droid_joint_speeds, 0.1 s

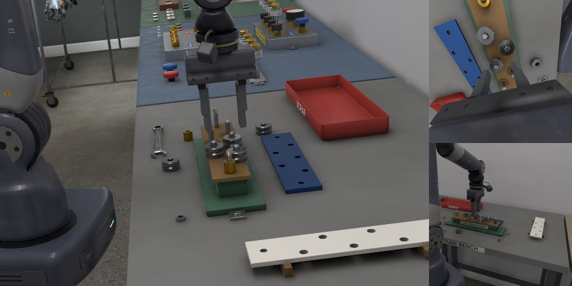R joints -11 13 98 0 69 -95, 410 68 91, 0 0 -100, -96 -27 0, 46. Torso joints 399. Base. Camera 620 -1034 454, -19 92 -34, 98 17 -9

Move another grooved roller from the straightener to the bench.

[0.02, 0.17, 0.13, 0.00, -0.30, -0.02, 0.58, 0.000, 0.000, 0.000, 0.00]
